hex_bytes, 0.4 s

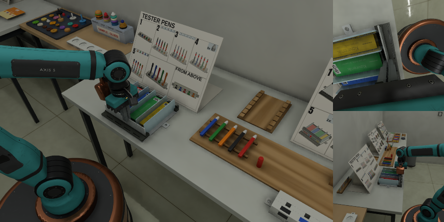R -184 681 703, 0 100 0, -65 0 -76, 2. Base. Camera 734, -4 68 73, 100 5 0

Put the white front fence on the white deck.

8027F8809800800800ED6800800800
